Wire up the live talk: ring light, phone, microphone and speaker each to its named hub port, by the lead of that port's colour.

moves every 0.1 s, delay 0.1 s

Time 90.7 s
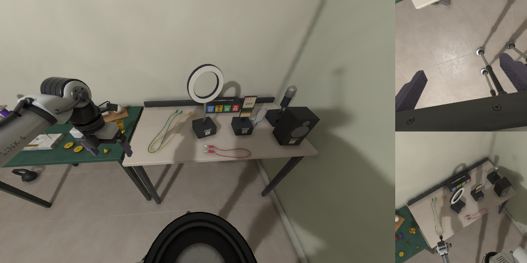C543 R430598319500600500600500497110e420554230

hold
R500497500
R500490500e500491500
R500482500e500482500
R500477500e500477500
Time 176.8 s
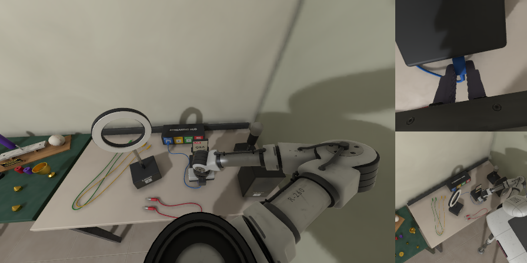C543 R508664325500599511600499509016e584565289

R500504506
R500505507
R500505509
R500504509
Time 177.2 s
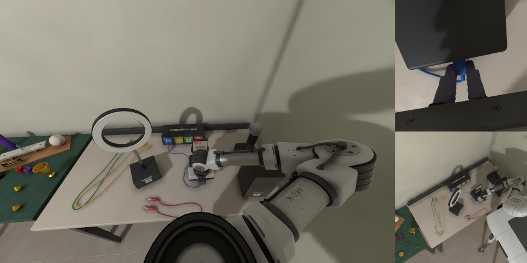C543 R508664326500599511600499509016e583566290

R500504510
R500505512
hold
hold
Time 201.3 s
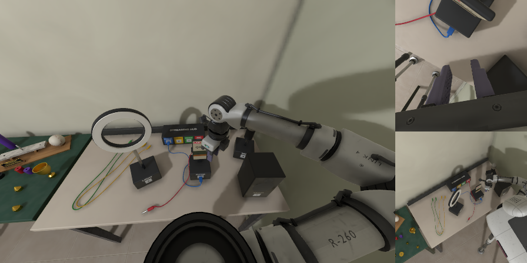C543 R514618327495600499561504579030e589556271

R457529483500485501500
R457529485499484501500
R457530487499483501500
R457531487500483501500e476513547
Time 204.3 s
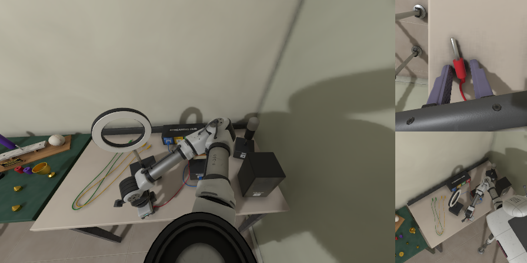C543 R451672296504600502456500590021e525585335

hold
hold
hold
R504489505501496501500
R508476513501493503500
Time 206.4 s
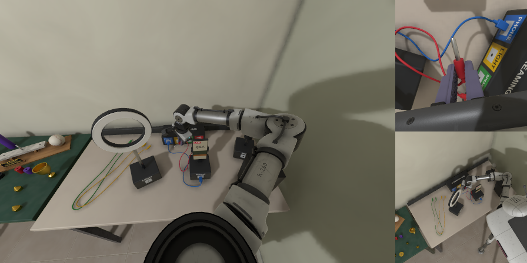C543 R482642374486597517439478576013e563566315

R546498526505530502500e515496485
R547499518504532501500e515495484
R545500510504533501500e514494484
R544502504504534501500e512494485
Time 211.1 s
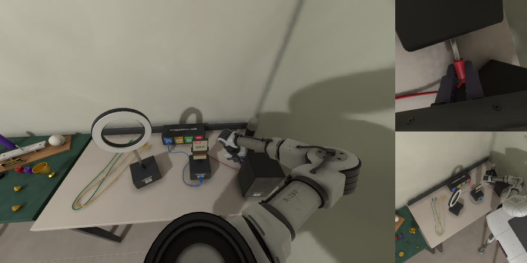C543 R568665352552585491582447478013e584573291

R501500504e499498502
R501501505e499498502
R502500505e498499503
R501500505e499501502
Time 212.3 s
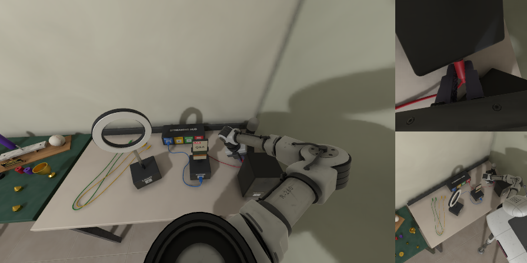C543 R570666357552585491582447477013e582574294

R501501506
R501502507
R501502506500499501500
R501502505
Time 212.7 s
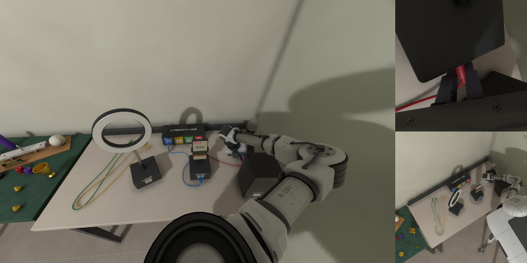C543 R570666359553585491582447477013e582575295

R501502505
R501502506
R501502506
R501502507
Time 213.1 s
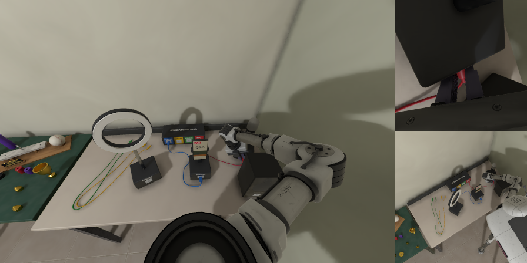C543 R571666360552585491582447477013e581576296

R502502509
hold
hold
hold
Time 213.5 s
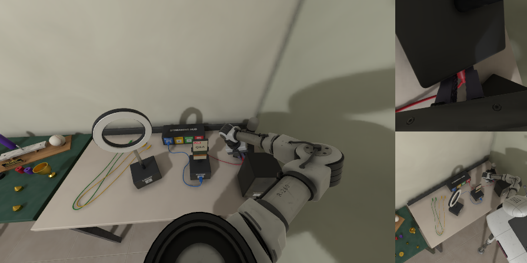C543 R571666361552585490582447477013e581576296

hold
R500501502
R500501499
R499501498
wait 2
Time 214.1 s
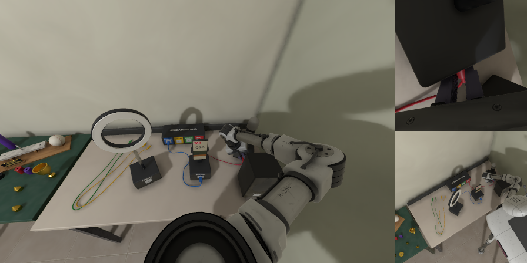C543 R571666361552585492582447478013e581576295

R500500500500500500500
hold
hold
hold
R500500500500500500517
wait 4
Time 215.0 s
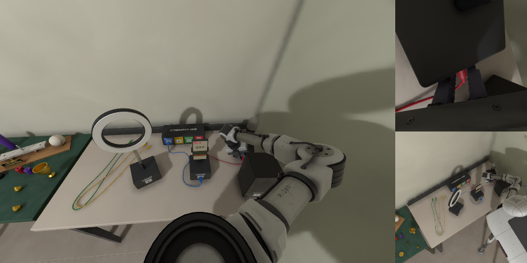C543 R571666361552585492582447477030e581576295

hold
R498497500
R494492500
R491487499499501501500
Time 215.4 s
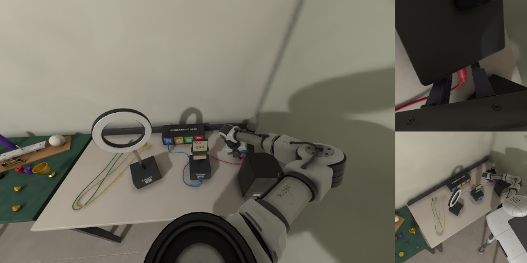C543 R570664361552585492582447477030e581575295

R490486497498503502500
R489485497498504502500
R486483501498505503500
R484481505498505505500
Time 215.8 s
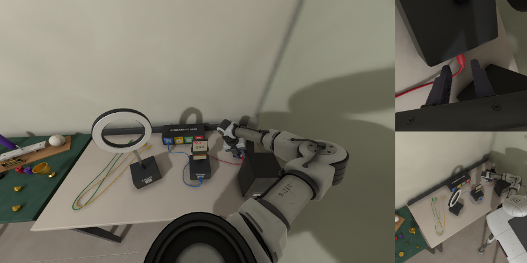C543 R565657360549586487582450474030e580573296

R482483509498505505500e493494509
R480484513498504505500e489496515
R475484517498503506500e487497517
R468484520499503506500
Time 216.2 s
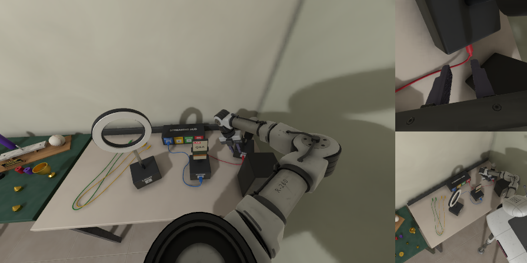C543 R557651365542589482584455471030e578571300

R459486521500503507500
R452490518500502507500
R448495514501501506500e481504520
R446498509503501506500e481502519
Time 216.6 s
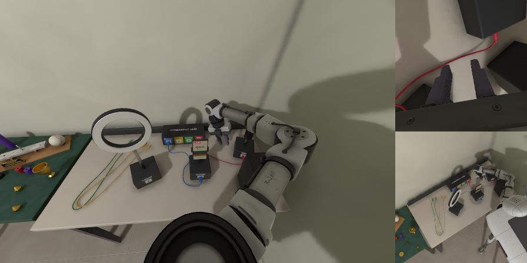C543 R539645372532593480587463468030e570572309

R445500506504500505500e482504517
R445502503504499505500e482505516
R445503502504499505500
R445503502504499506500
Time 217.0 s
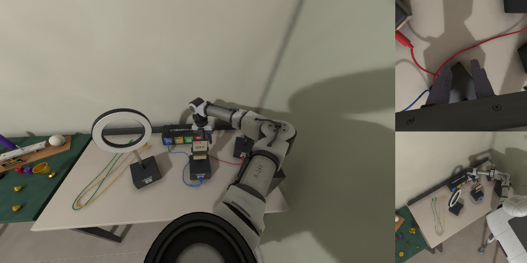C543 R515646375525596485590472467030e562574317

R445501503505499506500e481507514
R446499504506499506500e478503515
R445496505506499507500e478503514
R445495507505499508500e479505512
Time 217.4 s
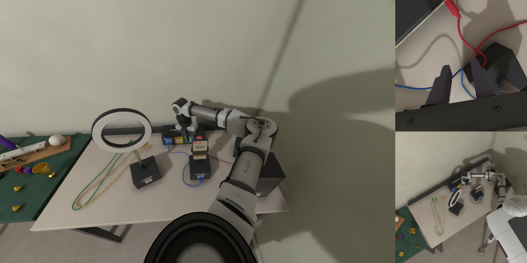C543 R491645376517598493592482466030e553576323

R445495508505499509500e476504513
R449496508505499509500
R459498506503500508500
R473501503501500506500
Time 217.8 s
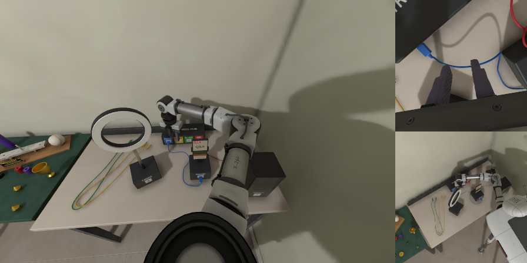C543 R467643379503600499594497467030e541579330

R487502501
hold
hold
hold
Re499485500
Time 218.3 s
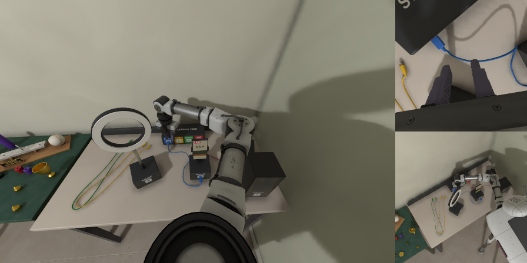C543 R463643379500600500594500467030e540580330

Re497471500
Re494466500
Re493467499
Re491467498
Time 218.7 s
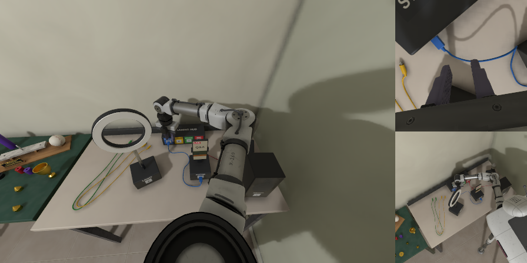C543 R463644379500600500594500467030e539571330

Re490467497
Re489472497
R500499500
Re498494499
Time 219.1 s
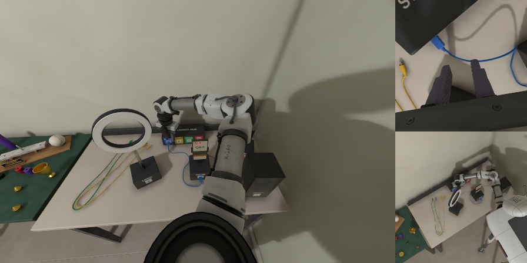C543 R464644379500600500594500467030e534557329

hold
hold
hold
B502500500
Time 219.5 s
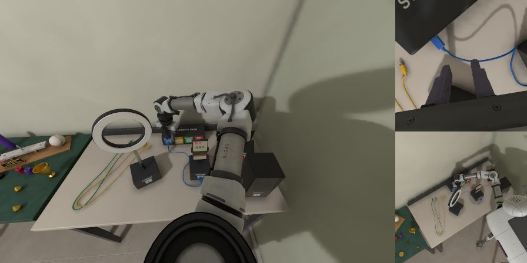C543 R463644379500600500594500467030e534556329

B511498500
B526496500
R501502502 B540494500
B549493500
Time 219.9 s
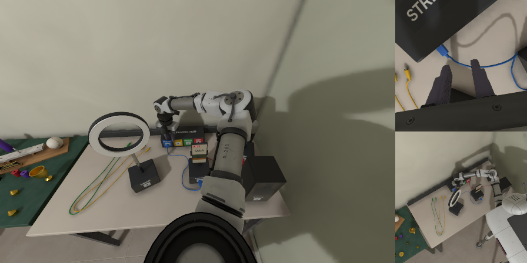C543 R464644379500600500594500467030e534556329

B548493500
B539494500
B524496500
hold
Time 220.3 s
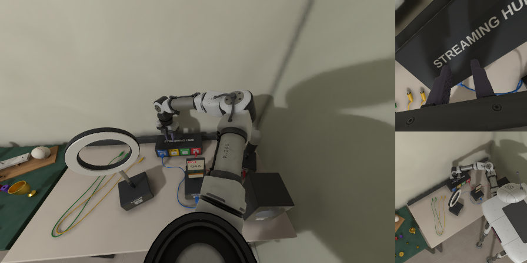C544 R464645379500600499594500467030e533556328

hold
hold
hold
hold
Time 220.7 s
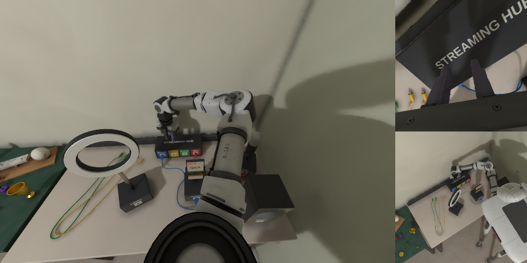C543 R464644379500600500594500467030e534556329

hold
hold
R489501493501501499500
R477502486502502499500
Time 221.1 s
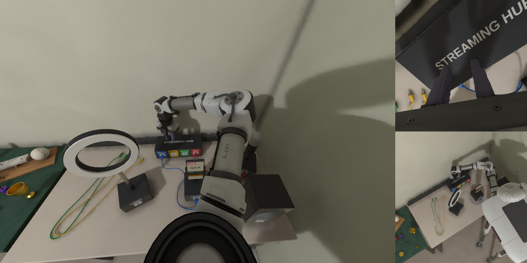C543 R463644379500600500594500466030e534556329

R465501480502502499500
R459500477502502499500e471494506
R456502475502501499500e467494506
R455506475502500499500e467499506
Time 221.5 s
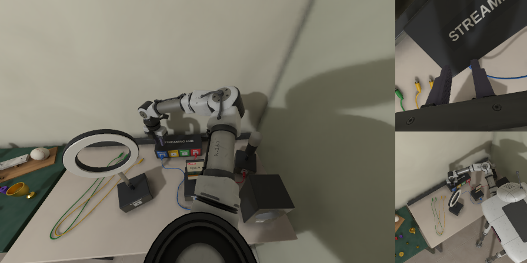C543 R448645370502600503593499464030e525555331

R456514478502500500500e465507507
R458522483502500500500e463513507
R460529488502500500500e462520507
R463533492501499500500e464525506
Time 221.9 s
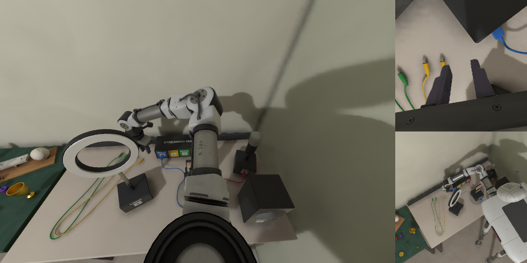C543 R427654360503600506593499464030e506559335

R472530495501498501500e472522504
R481523498501498501500e481517502
R491511499e489509501
R497504499
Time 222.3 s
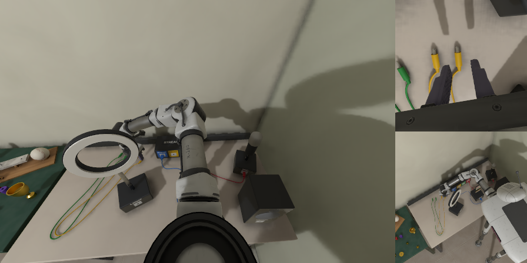C543 R418664359503600507594500466030e497567335

hold
hold
R499505501500504500500
R499510501500509500500
R498514501500511500500
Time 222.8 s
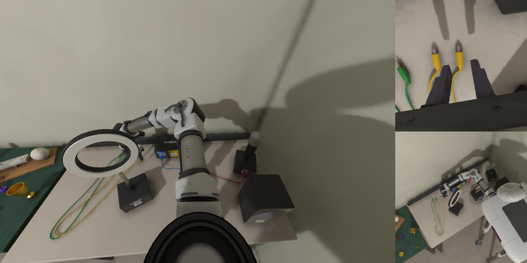C543 R418665359503600507592500462030e496568336

R498514500500511500500
R499514500
R500513500500502500500e495505500
R501509500
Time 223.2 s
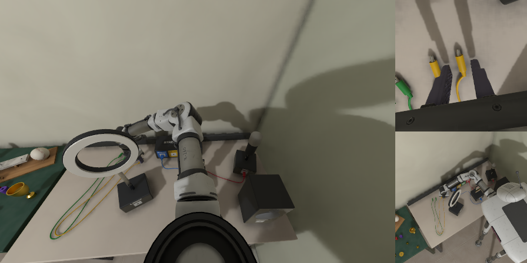C543 R417671359504600506587500451030e494571336

hold
hold
R500500500500500500470
hold
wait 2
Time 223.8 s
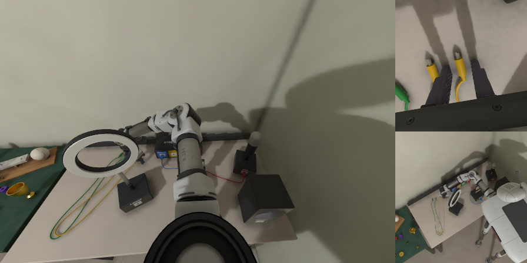C543 R417673359503600506587500451030e494572336

hold
hold
hold
hold
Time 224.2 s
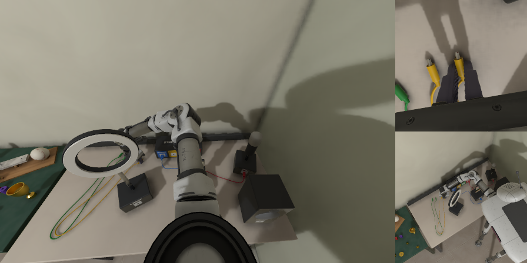C543 R417673359503600506587500451010e493572336

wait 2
R501488500500499500500
R503474499500498500500
R510463498500496500500
R518459498499494500500e524472497
